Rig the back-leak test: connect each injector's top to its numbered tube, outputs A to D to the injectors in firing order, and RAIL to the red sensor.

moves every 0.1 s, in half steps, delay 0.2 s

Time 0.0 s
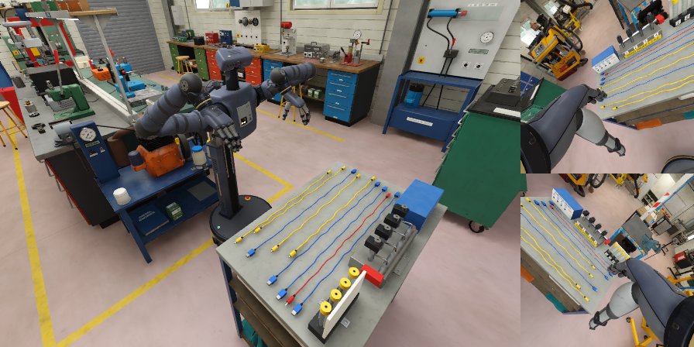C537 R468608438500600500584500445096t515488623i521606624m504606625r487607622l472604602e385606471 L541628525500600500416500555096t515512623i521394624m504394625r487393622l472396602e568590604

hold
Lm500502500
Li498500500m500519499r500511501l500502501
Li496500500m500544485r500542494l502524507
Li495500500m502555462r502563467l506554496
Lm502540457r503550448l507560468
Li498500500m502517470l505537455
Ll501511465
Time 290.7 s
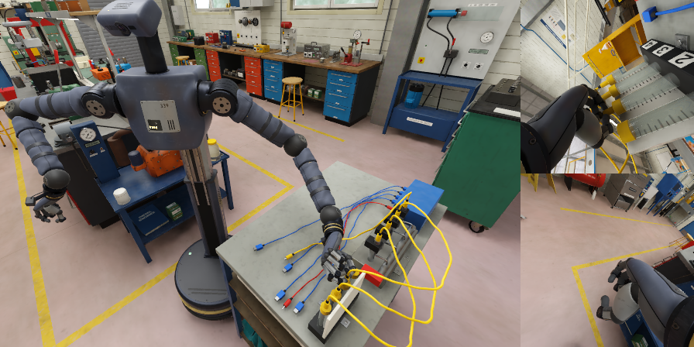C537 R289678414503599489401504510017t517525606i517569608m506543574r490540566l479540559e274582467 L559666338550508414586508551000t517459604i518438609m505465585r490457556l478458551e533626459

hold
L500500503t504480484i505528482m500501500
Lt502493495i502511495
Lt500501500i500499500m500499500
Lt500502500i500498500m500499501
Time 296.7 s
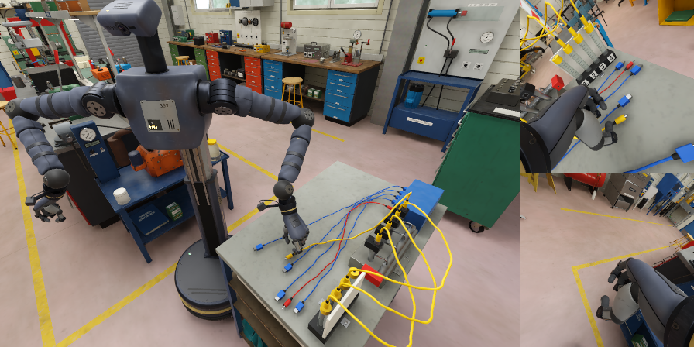C537 R289678414503599489401504510017t517525606i517569608m506543574r490540566l479540559e274582468 L524696388492600496451499587014t517473606i517433608m506457574r490460566l478461560e542608476

hold
hold
hold
hold
hold
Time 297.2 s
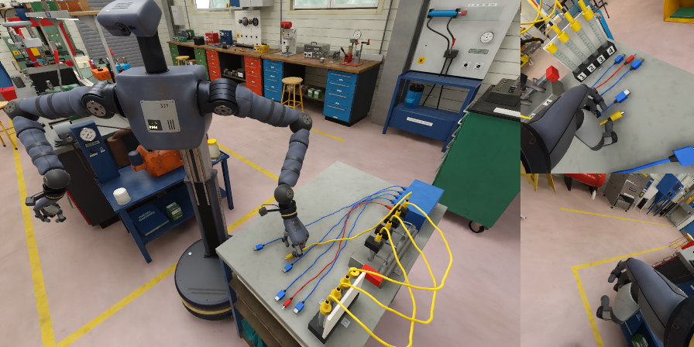C537 R289678414503599489401504510017t517525606i517569608m506543574r490540566l479540559e274583468 L524700388489599497448497585014t517473606i517433608m506457574r490460566l478461560e541611476

L501512499499502499500
L504526498497502497500
L504534498497502497500
L501536499
L501532499499500499500
L500524500
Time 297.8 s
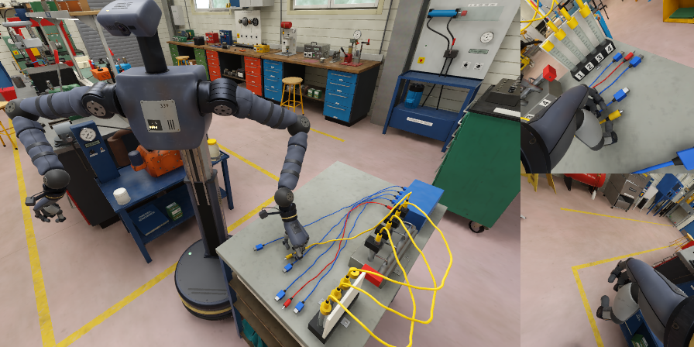C537 R289678414503599489401504510017t517525606i517569608m506543574r490540566l479540559e274583468 L524705388490599496449499586014t517473606i517433608m506457574r490460566l478461560e538615477

L500512500
hold
hold
hold
Lt500495500i500505500
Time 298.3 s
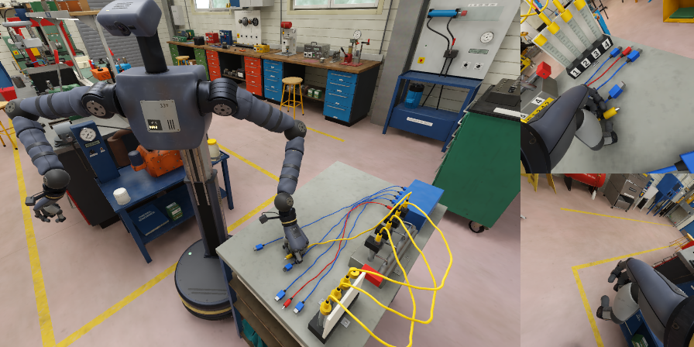C537 R289678414503599489401504510017t517525606i517569608m506543574r490540566l479540559e274583468 L525710388491599495449500586014t517473606i517433607m506457574r490460566l478461560e536619477

hold
hold
Li500505500
Lt500499500
Lt500498500i500505500
Lt500497500i500505500
